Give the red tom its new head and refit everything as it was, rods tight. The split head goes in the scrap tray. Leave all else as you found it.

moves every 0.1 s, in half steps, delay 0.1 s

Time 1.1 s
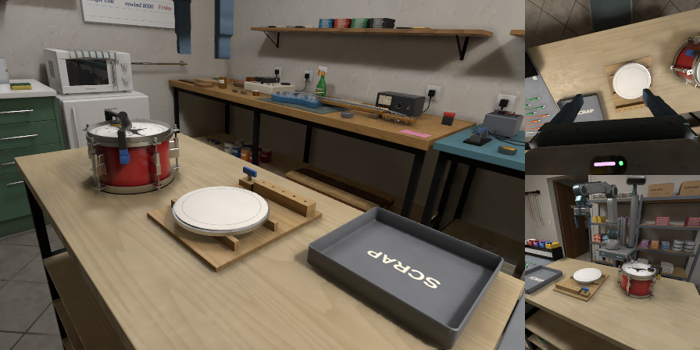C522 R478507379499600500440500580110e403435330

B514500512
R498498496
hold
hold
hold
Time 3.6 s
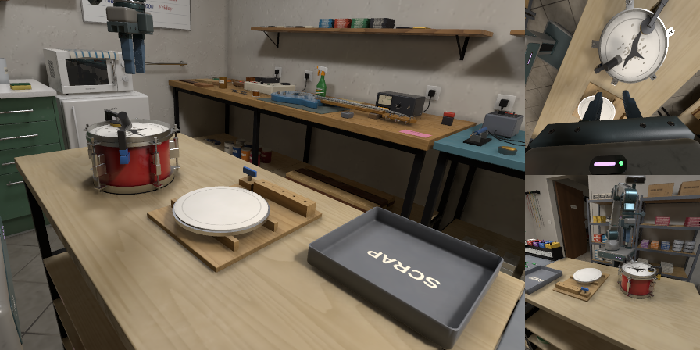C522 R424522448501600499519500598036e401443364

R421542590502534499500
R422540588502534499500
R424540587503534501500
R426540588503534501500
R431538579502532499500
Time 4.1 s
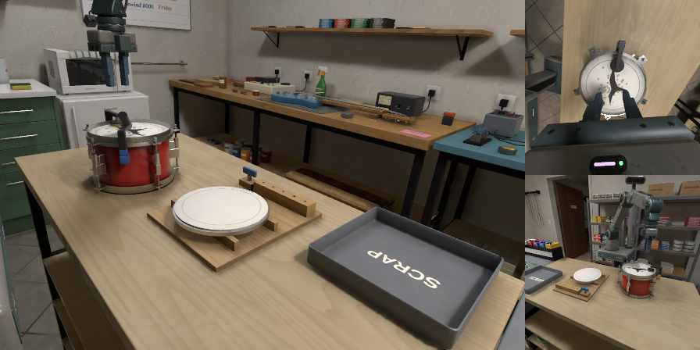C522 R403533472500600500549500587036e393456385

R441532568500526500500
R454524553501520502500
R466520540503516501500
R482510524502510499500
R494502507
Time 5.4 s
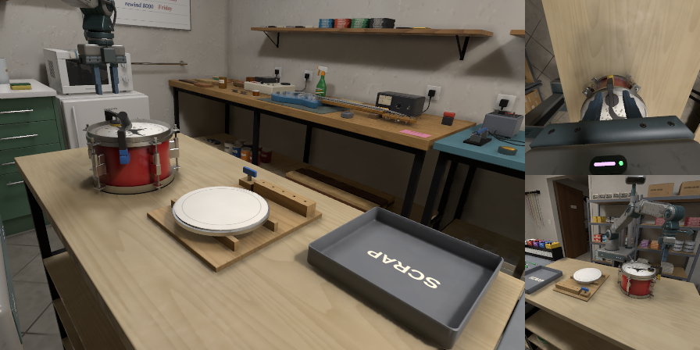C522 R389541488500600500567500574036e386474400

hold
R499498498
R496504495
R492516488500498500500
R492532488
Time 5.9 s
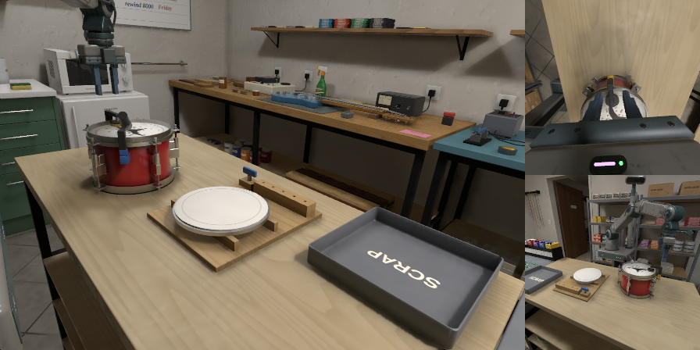C522 R389541487500600500567500574036e386474400

R495548494
R499554498
R500550500
R500542500
R500534500
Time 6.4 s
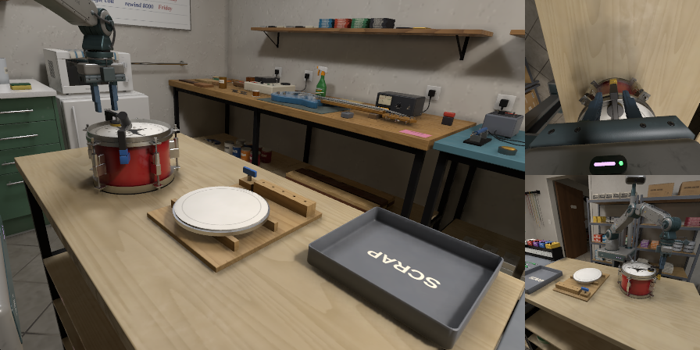C522 R388554486500600500566500575036e385475401

R500524500
R502512499
hold
hold
R500498500
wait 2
R499498498
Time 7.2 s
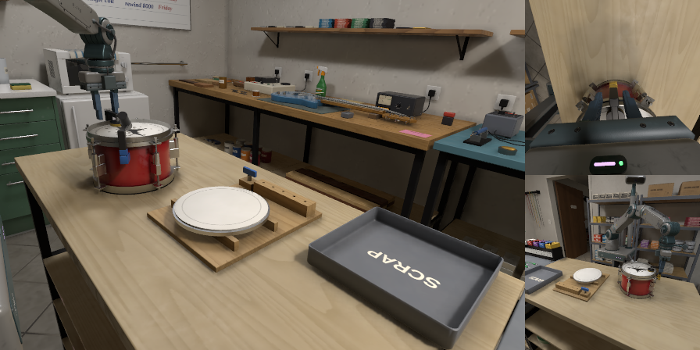C522 R388558486500600500566500575036e384476402

hold
hold
hold
R500500500500500500464
hold
hold
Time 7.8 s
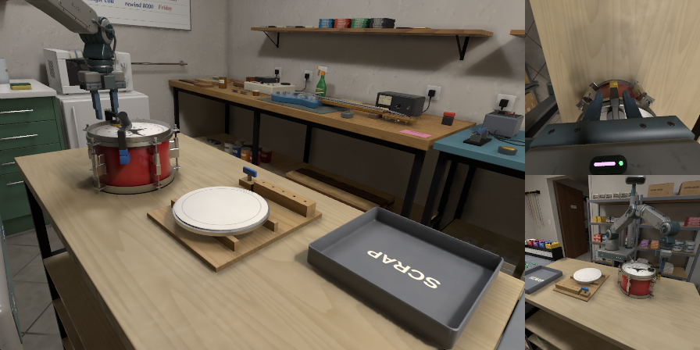C522 R388558486500600500566500575031e384476401

hold
R501498497
R501488497
R501476497
R501466497
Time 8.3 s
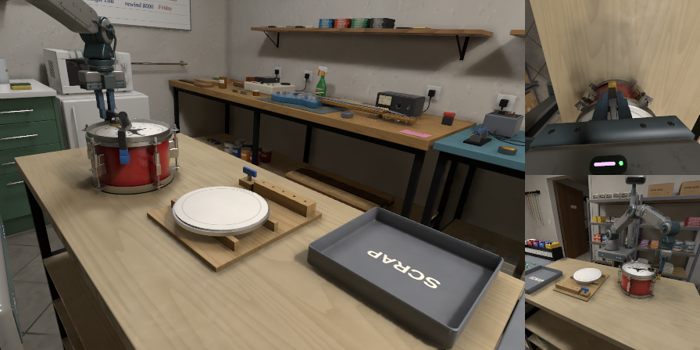C522 R388557486500600500566500575015e384476401

R500474500500494500500
R500480500500466500500
R500484500500436500500
R502490499498410501500
R502496499498394501500
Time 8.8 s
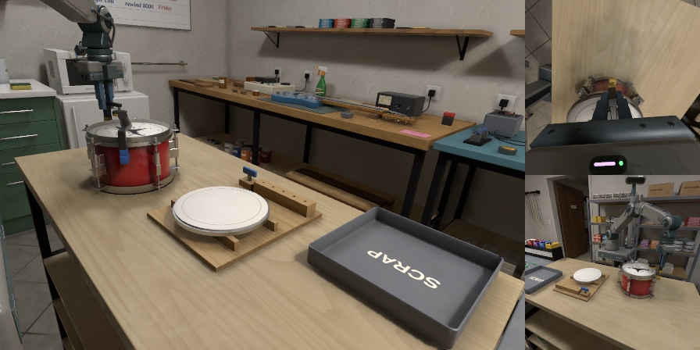C522 R388551486500600500538500593015e386474400

R502500499500388500500
R500500500500388500500
R499500498500388500500
R500500500499388498500
R500498500499388498500
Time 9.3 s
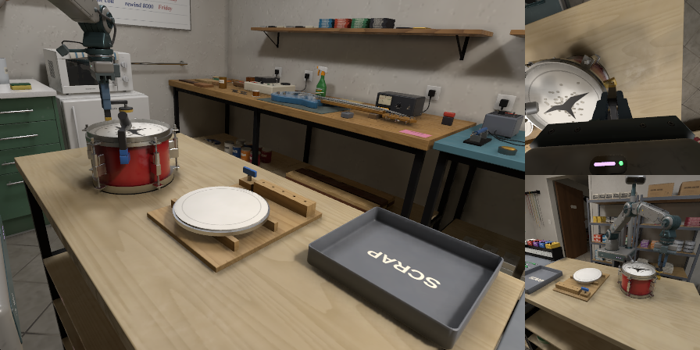C522 R388551486500600500439500579015e392473400

R499500498498386501500
R502500499498386501500
R502500499500388500500
R500500500500388500500
R500500500499390498500
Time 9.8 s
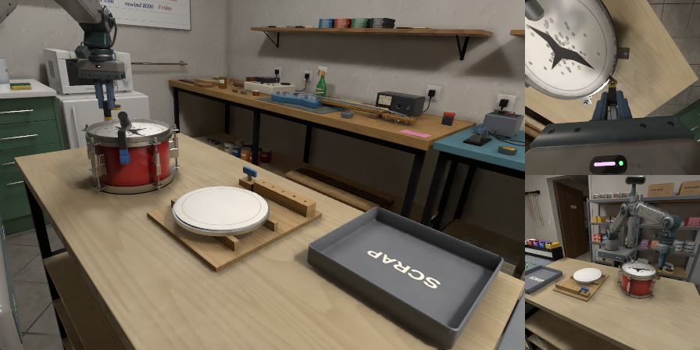C522 R388551486500600500401500485015e399474401

R500498500500400500500
R500498500500418500500
R502498499500454500500
R500500500500484500500
hold
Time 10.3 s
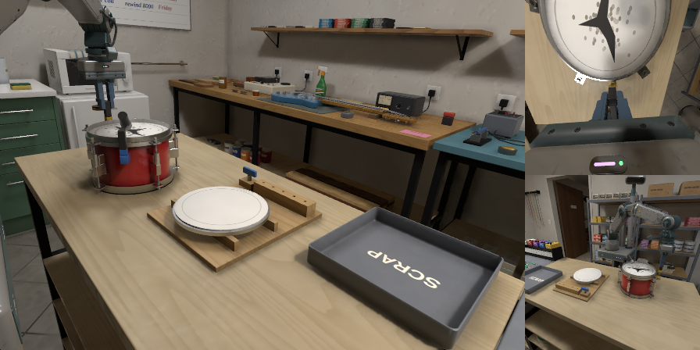C522 R388551486500600500433500425015e403475401

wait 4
R499500498
hold
hold
hold
R500510500
R498522501500498500500
R500524500
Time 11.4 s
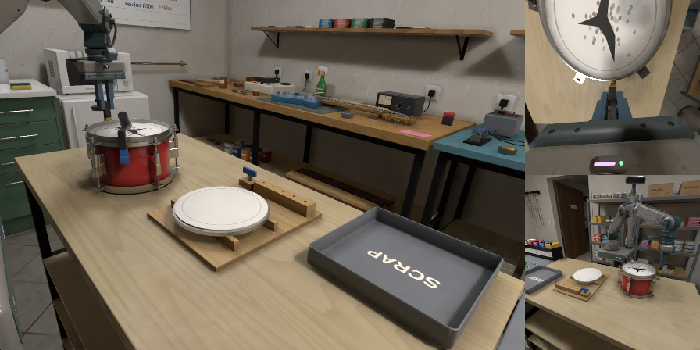C522 R388552486500600500434500425015e403475401

R500520500
R500518500
R500518500
R500510500
hold
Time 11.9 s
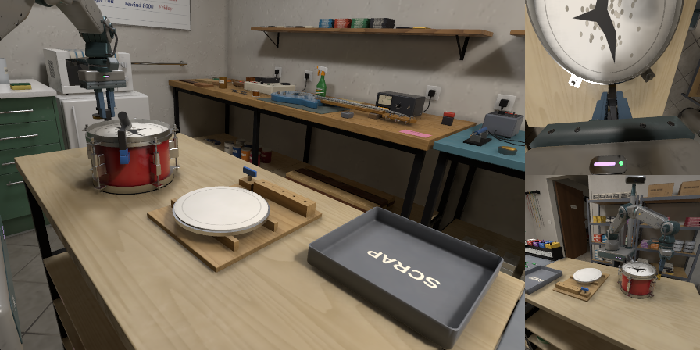C522 R387557486500600500434500425015e403477403

hold
R498502501500500500521
hold
R500500500
hold
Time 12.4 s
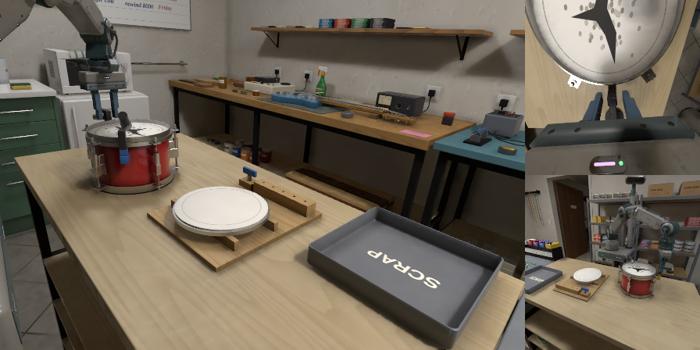C522 R387558486500600500434500425036e403477403

R502494499
R500478500
R503454496502502499500
R514434478502508499500
R529428453500516500500
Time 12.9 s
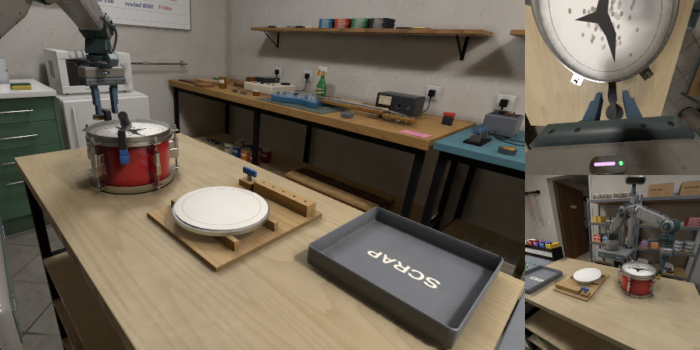C522 R388553486500600500434500425036e403475401

R546444423500526500500
R559466399498534501500
R566478387498538501500
R568482386500540500500
R567482384500540500500
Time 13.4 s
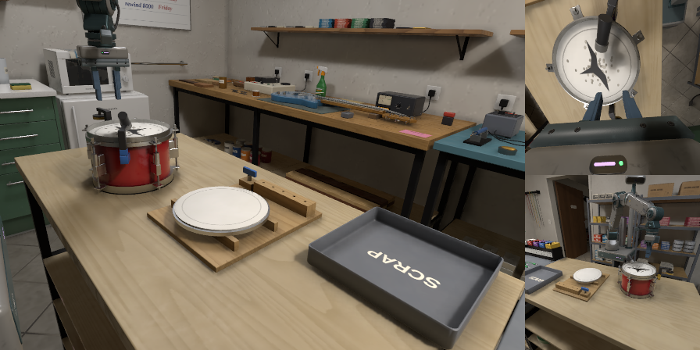C522 R400540465500600500417500444036e408455382

R564484388498538501500
R559502399498536501500
R549522415498530501500
R531538448498518501500
R513540481
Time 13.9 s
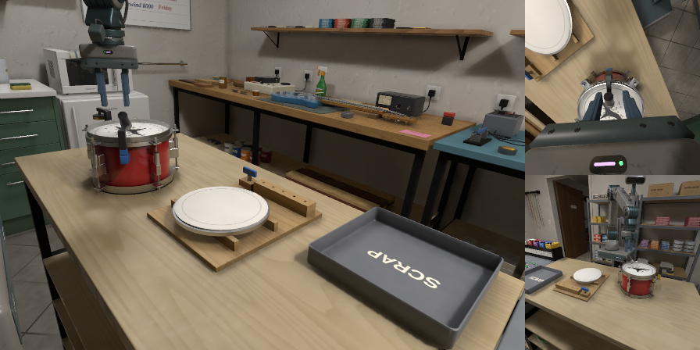C522 R416540437500600500403500475036e409441359

R504528498
R500510500
hold
hold
R501516502
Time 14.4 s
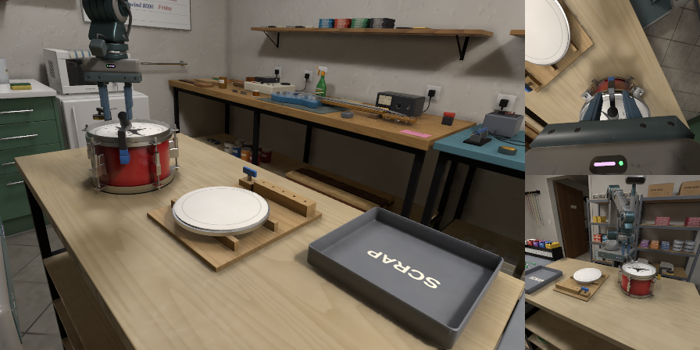C522 R418546434500600500403500477036e410442360

R502532504
R504542503
R503542501
R502538499502502499500
R502530499
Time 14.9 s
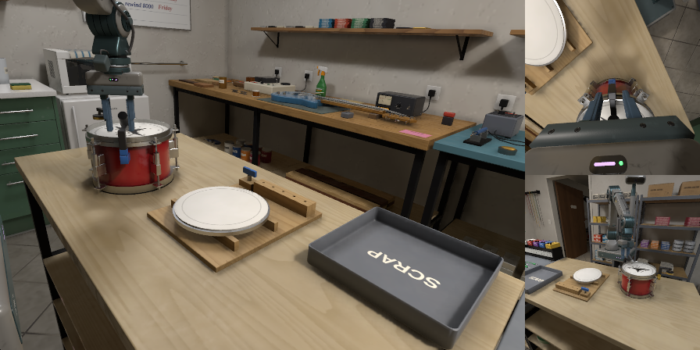C522 R419554435500600500403500477036e412444364

R500516500500500500500
hold
R500500500
R500500500
R500500500500500500464
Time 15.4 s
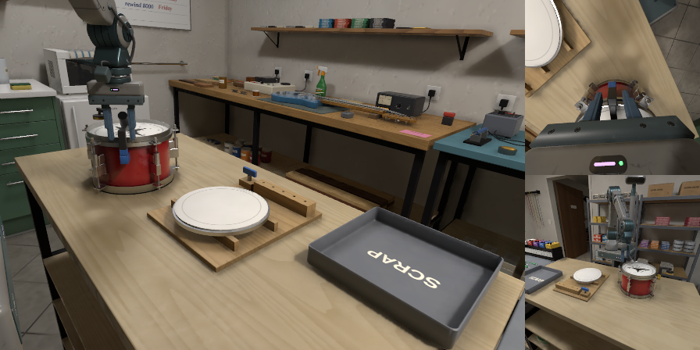C522 R419558435500600500403500478036e412445366

hold
hold
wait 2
R499488498
R499476498
R499470498
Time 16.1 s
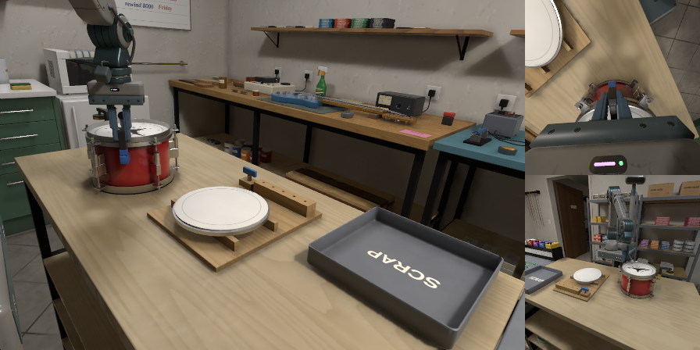C522 R419557435500600500402500478015e412445366

R500474500500506500500
R500478500500532500500
R500484500500564500500
R500490500500590500500
R500496500500606500500
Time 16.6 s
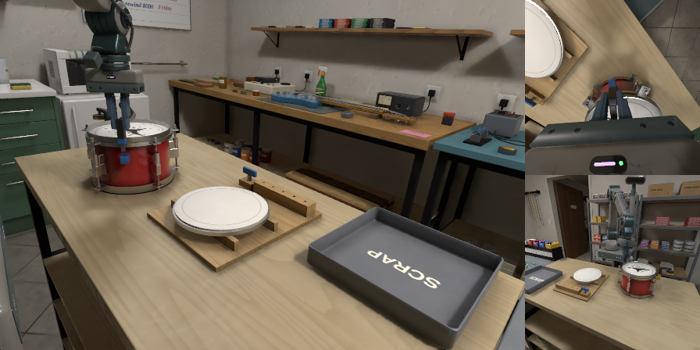C522 R419551435500600500400500502015e410443363

R500498500502612499500
R500498500502612499500
R500500500503612501500
R500500500501612502500
R502500499500614500500
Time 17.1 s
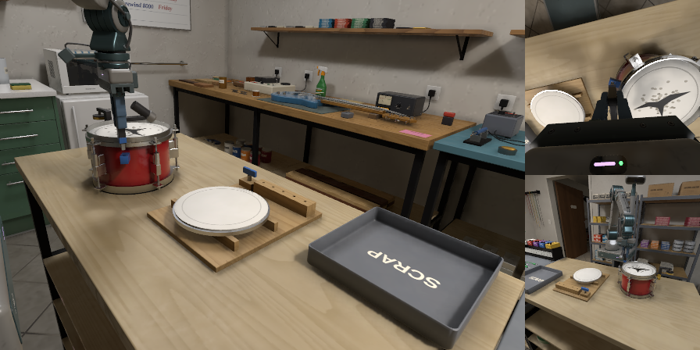C522 R418551435500600500450500587015e404443364

R502498499500614500500
R500498500502612499500
R498500501502612499500
R497500499500612500500
R500500500500610500500
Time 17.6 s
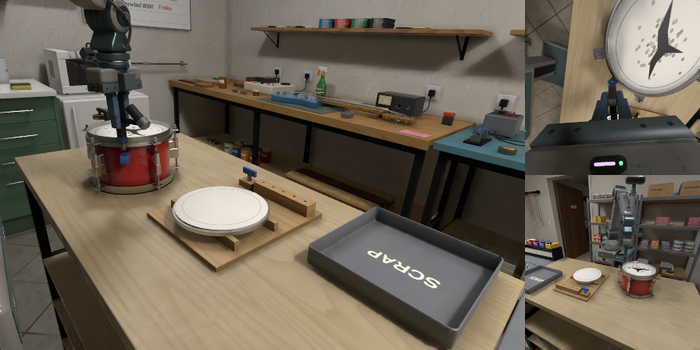C522 R419551435500600500551500586015e399443365

R502498499500600500500
R500498500500582500500
R500498500500546500500
R500500500500516500500
hold
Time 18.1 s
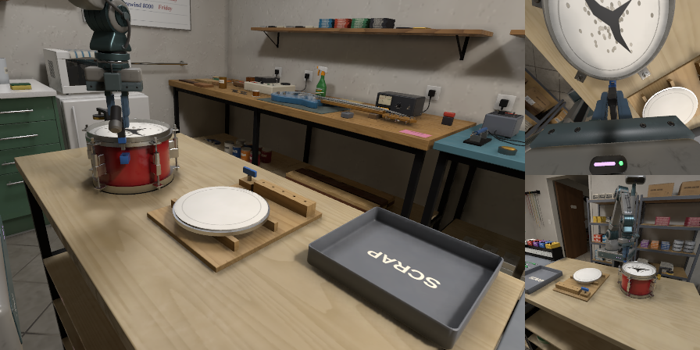C522 R418551435500600500597500524015e395443366

hold
R501510497
R500520496
R501524497
R502522499
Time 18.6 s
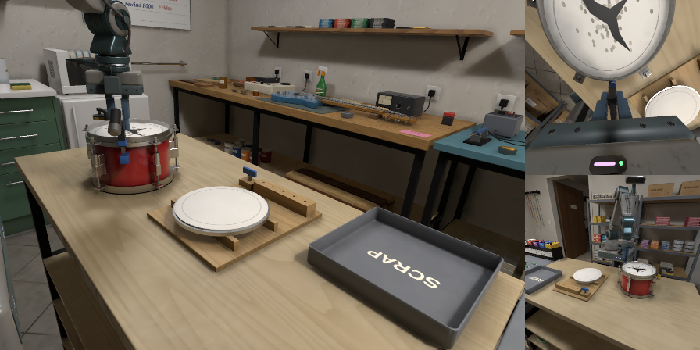C522 R419553435500600500597500522015e395444367

R500520500500502500500
R499518498
hold
R499502498
hold
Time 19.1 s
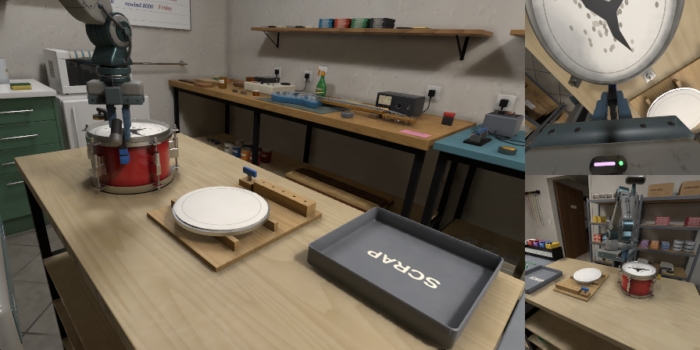C522 R419558435500600500598500522015e395445369

hold
R499502498500500500521
hold
R500500500
hold
R502488499
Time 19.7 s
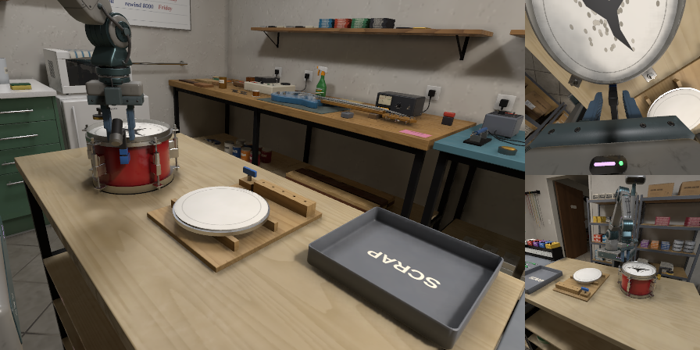C522 R418558435500600500598500522036e395445369

R502466499
R503442501
R508424503500498500500
R533440509497492499500
R573482519497484499500
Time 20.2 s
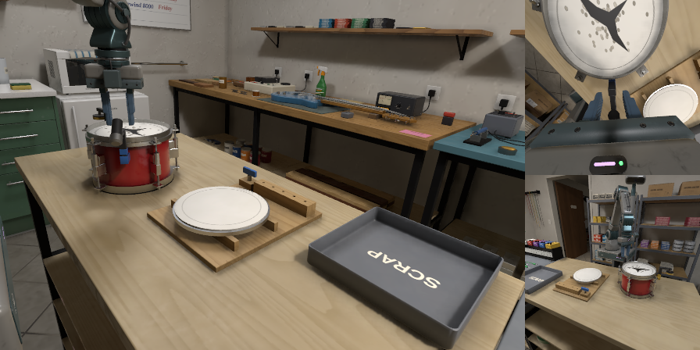C522 R419547435500600501598500522036e395442364

R604522528500480500500
R615546532500478500500
R614552530500476500500
R612554531500476500500
R612554531500476500500
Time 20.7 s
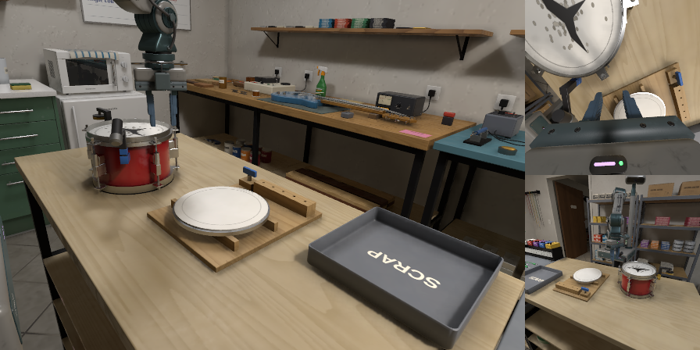C522 R445551442500600499592500540036e406450376

R611554529500476500500
R612556531502476499500
R612556531502476499500
R608552531502476499500
R602548529502478499500
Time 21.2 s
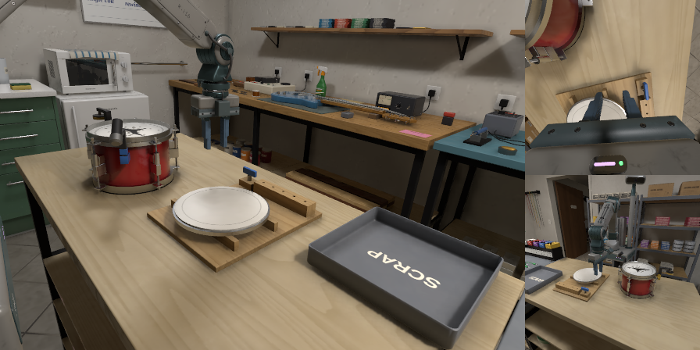C522 R475566451500600499581501559036e426468389

R584540523502482499500
R560530516502488499500
R534516511501492497500
R513506505
R501500502500500500500
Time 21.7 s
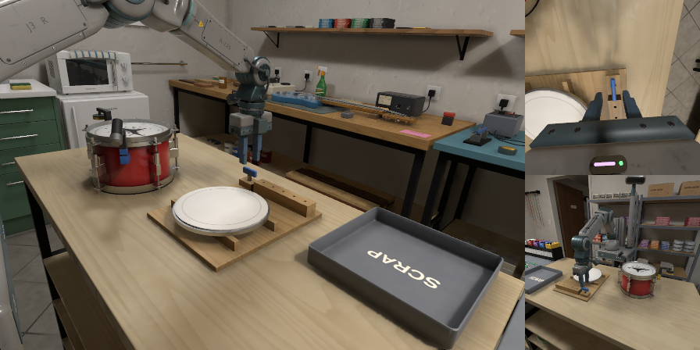C522 R494575456500600500571500570036e441485394

hold
R500500500
hold
R500510500
R498528501500498500500
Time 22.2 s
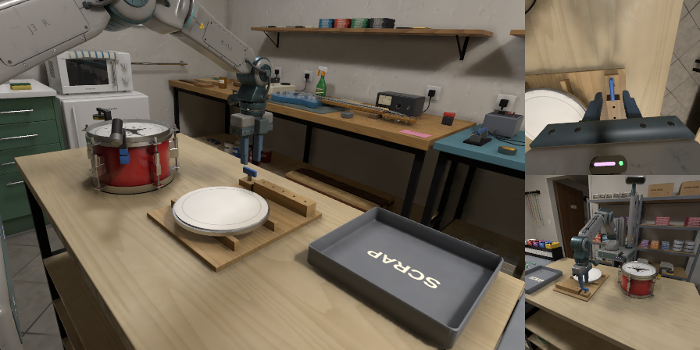C522 R495576456500600500571500570036e441486394

R498540501
R498540501
R500528500
R499514498
hold
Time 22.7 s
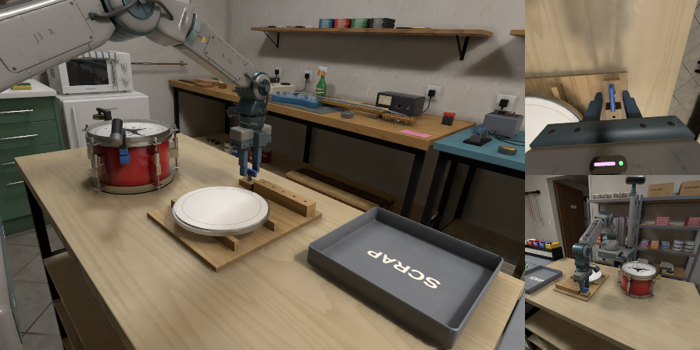C522 R494584457500600500570500571036e442490396

hold
hold
R500498500500500500464
hold
hold
hold
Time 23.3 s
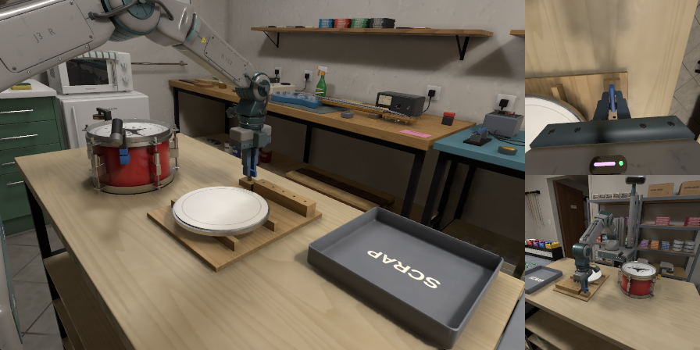C522 R494584456500600500570500571008e442490396

R500488500
R500468500
R486446498500490500500
R461430492500476500500
R432426488500458500500
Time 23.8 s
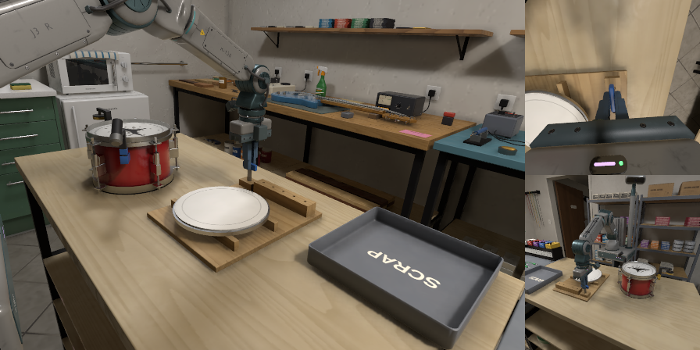C522 R493578456500600500568500573008e441486395

R407430482500440500500
R391436480498430501500
R386438479498428501500
R384440479498428501500
R387438480498426501500
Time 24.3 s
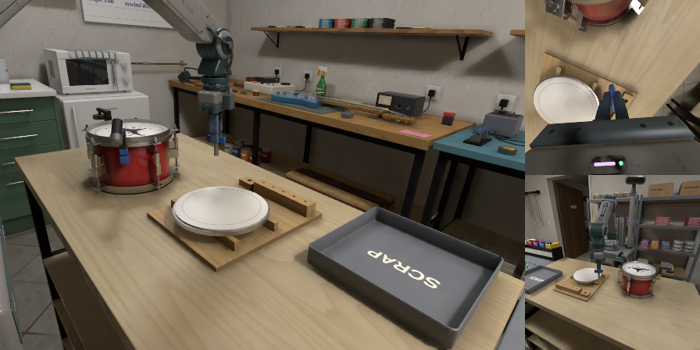C522 R469560452500600500520500598008e427463384

R390440481498428501500
R397444482498434501500
R415454485498446501500
R439466489498460501500
R463482493501476502500
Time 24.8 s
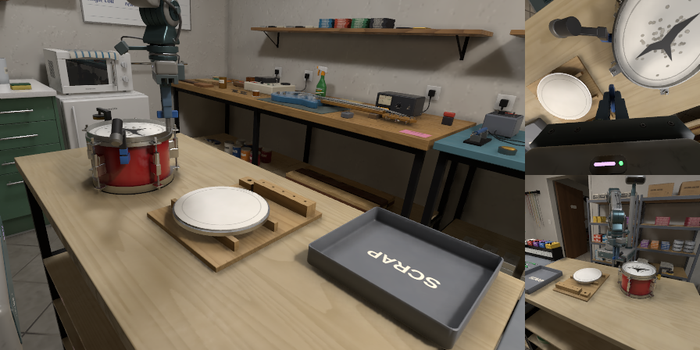C522 R441545447501600500459500591008e415449371

R485492496
R497498499
R501500502498500501500
hold
hold
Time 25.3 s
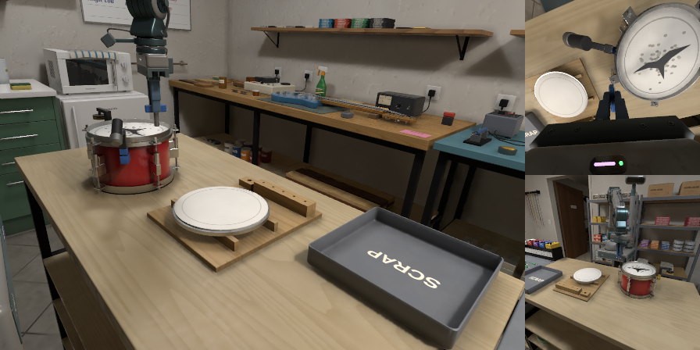C522 R436542446500600500450500587008e413447369

R496516500
R491532500500498500500
R494538501
R498532501
R502526499502500499500
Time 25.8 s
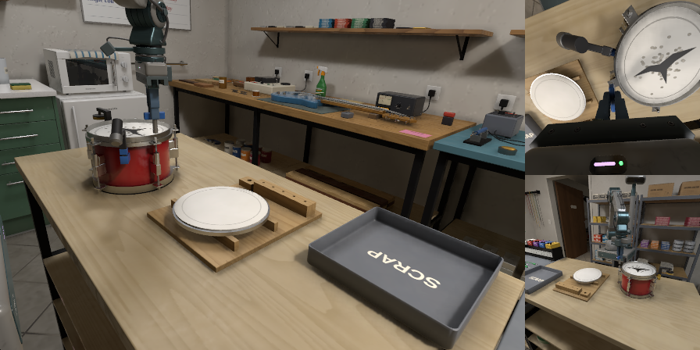C522 R435548446500600500449500586008e414448371

R502520499
R502516499
hold
hold
R503500501500474500500
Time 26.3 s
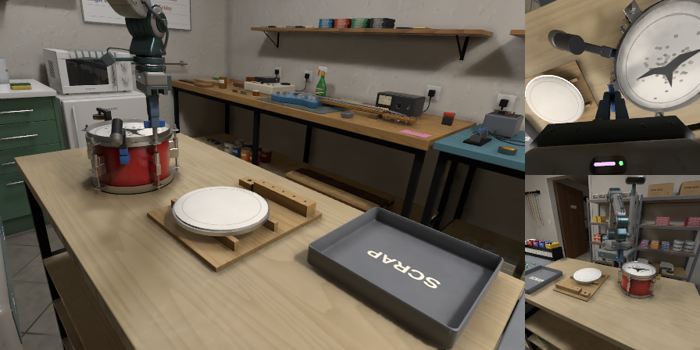C522 R435552446500600500449500586008e414449372

R503498501500448500500
R503498501500430500500
R503498501500418500500
R503498501500420500500
R503498501502434499500
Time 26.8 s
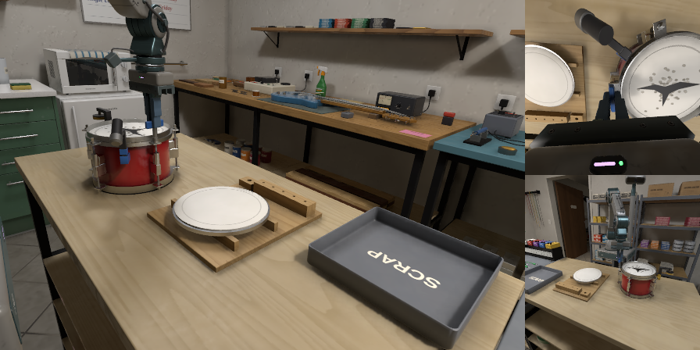C522 R435552446500600500415500553008e417450372

R501498502501462497500
hold
R501500502500498500500
hold
hold
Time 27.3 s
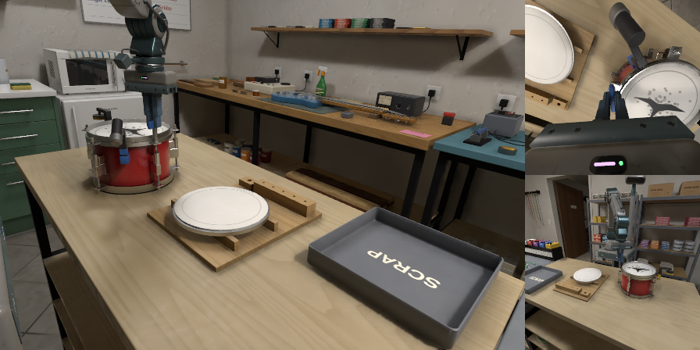C522 R435552446500600500403500525008e419450371

R501500502502500499540
R501500502502500499540
R501500502500500500537
hold
hold
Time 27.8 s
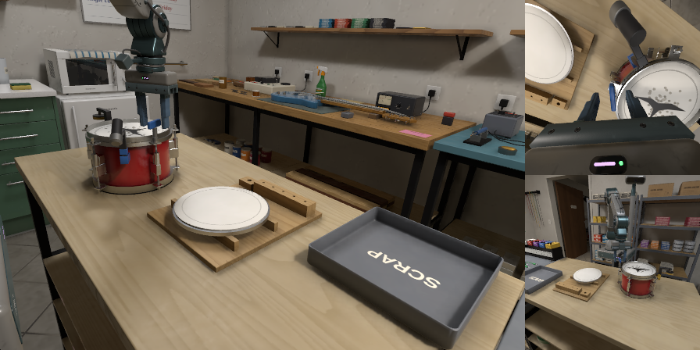C522 R435552446500600500403500525048e420450371

hold
R500498496
R511494481
R522492467
R527494463500504500500
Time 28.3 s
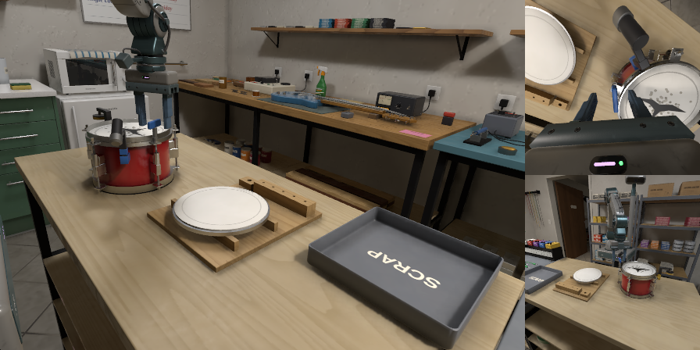C522 R436551443500600500403500525056e420449370

R528498469500508500500
R531500481500510500500
R537500489500514500500
R537500504500516500500
R531500519499514498500
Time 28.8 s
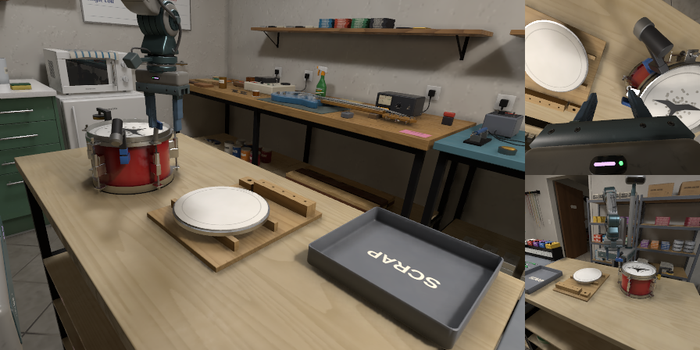C522 R445551438500600500406499534057e421447366

R513500532499514498500
R496500539500516500500
R484498536500516500500
R476500524500514500500
R468500511502514499500
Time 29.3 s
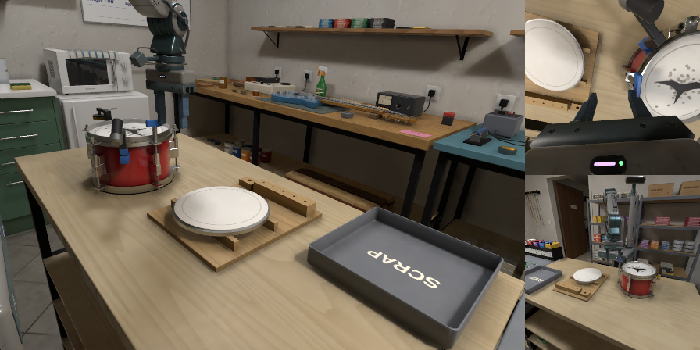C522 R445551446500600500411500546056e422451372

R462498498502514499500
R461498483500514500500
R468500471500514500500
R483500459500514500500
R498498454500516500500
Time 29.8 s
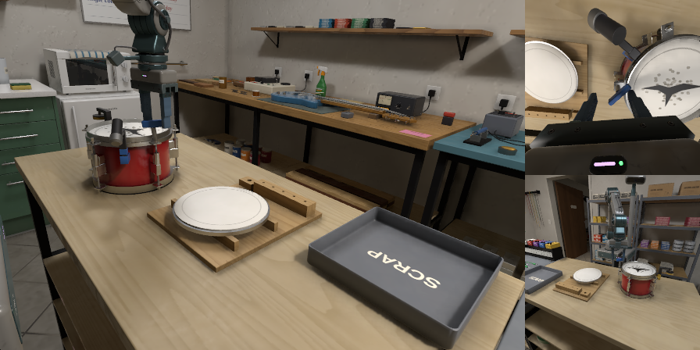C522 R436551443500600500418500558056e417448370

R512498459500516500500
R521500470501514502500
R530500484498514501500
R537500494498514501500
R535500512500514500500
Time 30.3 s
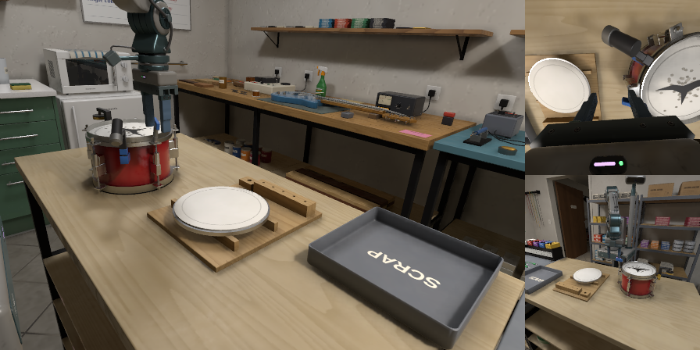C522 R441550435500600500427500569057e416445364

R526500527500516500500
R510500535500516500500
R495500536500514500500
R481498529500514500500
R469500523500514500500
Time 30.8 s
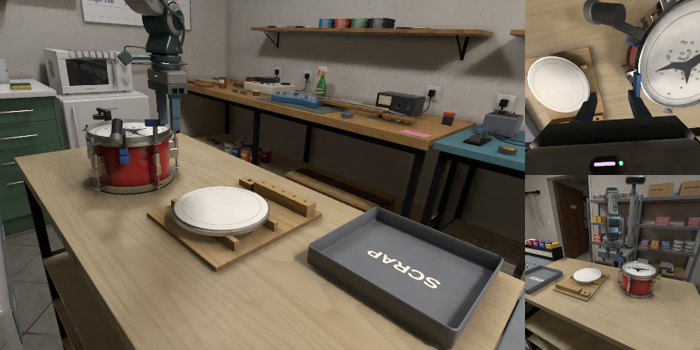C522 R445550442500600500438500578056e419449370

R459500512502514499500
R457500498502514499500
R464498475500514500500
R474500459500516500500
R485498458500516500500
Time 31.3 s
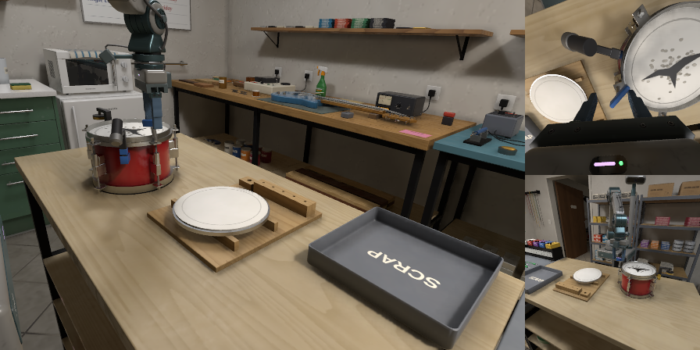C522 R435550441500600500449500586056e414447370

R495498465500514500500
R512500470500514500500
R527500474500514500500
R535500486498514501500
R537500503498516501500
